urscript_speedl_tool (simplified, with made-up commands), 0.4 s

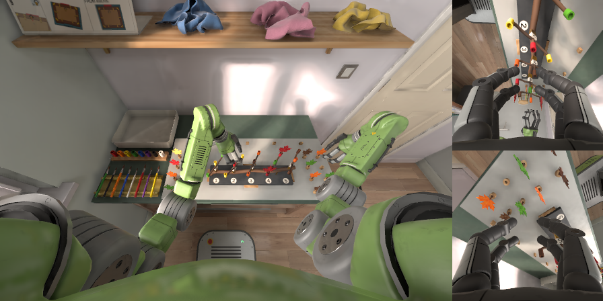R 503 629 384, -17 98 13, -59 0 -81, 34, tips 19 -25 146, 18 25 147, -18 25 146, -18 -25 146. L 45 572 342, 42 91 0, 0 0 100, 26, tips 19 21 146, 18 -21 146, -18 -21 146, -18 21 146. Base. Head 0 57. Camera 1654, 0 84 54, 100 0 0

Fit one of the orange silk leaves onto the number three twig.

right: speedl(in_tool([0.000, 0.000, 0.000, 0.00, 0.00, 0.00]), a=5)
right: rq_move(187)
right: set_thumb([0.000, 0.000, 0.000])
right: set_index([0.000, 0.000, 0.000])
right: set_middle([0.000, 0.000, 0.000])
right: set_ring([0.000, 0.000, 0.000])
left: speedl(in_tool([0.230, 0.027, -0.010, 0.00, -0.03, 0.00]), a=5)
left: rq_move(202)
left: set_thumb([0.000, 0.000, 0.000])
left: set_index([0.000, 0.000, 0.000])
left: set_middle([0.000, 0.000, 0.000])
left: set_ring([0.000, 0.000, 0.000])
set_base([0.000, 0.000, 0.000])
set_head([0.00, 0.00])
